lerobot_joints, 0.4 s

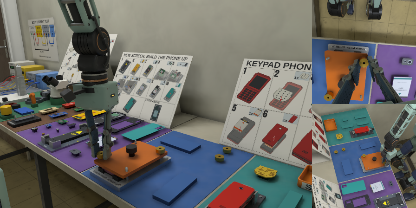R joints -9 25 4 131 -4 23 -4, 377 78 63, 0 0 -100, -34 94 0, 23. Torso joints 327. Base. Camera 11 -464 366, 71 65 -27, 67 -74 -3
{"j1.pos": -9.1, "j2.pos": 25.4, "j3.pos": 3.8, "j4.pos": 131.3, "j5.pos": -3.8, "j6.pos": 23.4, "j7.pos": -3.8, "grip.pos": 17, "t1.pos": 326.7, "forward.pos": 0.0, "left.pos": 0.0, "turn_left.pos": 0.0}

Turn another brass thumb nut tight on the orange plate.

{"j1.pos": -20.8, "j2.pos": 25.7, "j3.pos": -9.3, "j4.pos": 131.2, "j5.pos": 10.3, "j6.pos": 23.8, "j7.pos": 35.3, "grip.pos": 0, "t1.pos": 326.8, "forward.pos": -0.1, "left.pos": 0.0, "turn_left.pos": 0.0}
